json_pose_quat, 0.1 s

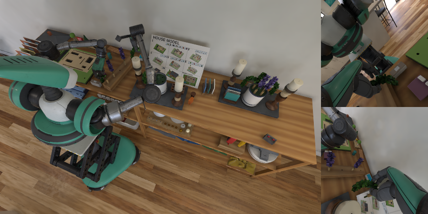R 579 -192 1092, 3 -4 -100, 74 67 0, 15, tips 16 40 124, 23 72 127, 4 69 127, -10 40 66, -21 39 60. L 423 37 924, 0 -5 -100, 99 -16 1, 29, tips 15 -29 125, 23 -72 127, 4 -72 127, -10 -40 66, -22 -39 59. Base. Camera -138 -660 1815, 45 20 -87, 37 -93 -2
{"right": {"position": [0.579, -0.192, 1.092], "rotation": [0.023, 0.404, 0.915, -0.010], "gripper": 0.015, "thumb": [0.016, 0.040, 0.124], "index": [0.023, 0.072, 0.127], "middle": [0.004, 0.069, 0.127], "ring": [-0.010, 0.040, 0.066], "little": [-0.021, 0.039, 0.060]}, "left": {"position": [0.423, 0.037, 0.924], "rotation": [0.020, 0.760, 0.650, -0.015], "gripper": 0.029, "thumb": [0.015, -0.029, 0.125], "index": [0.023, -0.072, 0.127], "middle": [0.004, -0.072, 0.127], "ring": [-0.010, -0.040, 0.066], "little": [-0.022, -0.039, 0.059]}, "base": [0.000, 0.000, 0.000]}

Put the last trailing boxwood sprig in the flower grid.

{"right": {"position": [0.579, -0.191, 1.092], "gripper": 0.000, "thumb": [0.016, 0.046, 0.122], "index": [0.023, 0.069, 0.127], "middle": [0.004, 0.066, 0.126], "ring": [-0.010, 0.041, 0.065], "little": [-0.022, 0.040, 0.059]}, "left": {"gripper": 0.021, "thumb": [0.016, -0.035, 0.124], "index": [0.023, -0.070, 0.127], "middle": [0.003, -0.069, 0.126], "ring": [-0.010, -0.041, 0.066], "little": [-0.021, -0.039, 0.059]}}
